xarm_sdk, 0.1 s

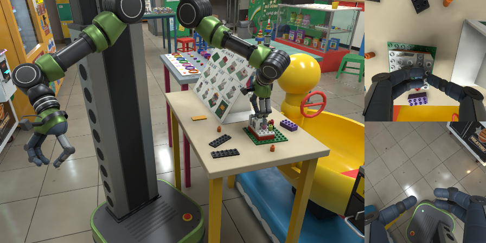R 189 -381 120, 24 -35 -91, -86 -51 -4, 30, tips 0 -24 130, 12 23 131, -12 23 131. L 352 343 69, -2 1 -100, -87 50 3, 4, tips 0 11 127, 12 -9 130, -12 -9 130. Base. Camera 861 -494 542, -67 58 -46, 67 74 -3
right.set_servo_cartesian([188.8, -380.9, 120.0, -177.6, -24.9, -60.4])
right.set_gripper_position(199)
right.move_thumb(0.0, -23.6, 129.8)
right.move_index(11.5, 23.2, 131.0)
right.move_middle(-11.5, 22.9, 130.9)
left.set_servo_cartesian([352.2, 343.2, 69.1, 178.5, 0.1, -119.7])
left.set_gripper_position(24)
left.move_thumb(0.0, 11.3, 127.4)
left.move_index(11.5, -9.4, 129.8)
left.move_middle(-11.5, -9.3, 130.0)
base.move(0.0, 0.0, 0.0)

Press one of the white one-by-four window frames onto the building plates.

right.set_servo_cartesian([188.8, -381.0, 119.8, -177.6, -24.9, -60.4])
right.set_gripper_position(203)
right.move_thumb(0.0, -23.7, 129.8)
right.move_index(11.5, 23.3, 130.9)
right.move_middle(-11.5, 23.3, 131.3)
left.set_servo_cartesian([352.0, 343.0, 77.6, 178.4, 0.1, -119.7])
left.set_gripper_position(66)
left.move_thumb(0.0, 13.1, 127.5)
left.move_index(11.5, -12.6, 129.8)
left.move_middle(-11.5, -12.7, 130.0)
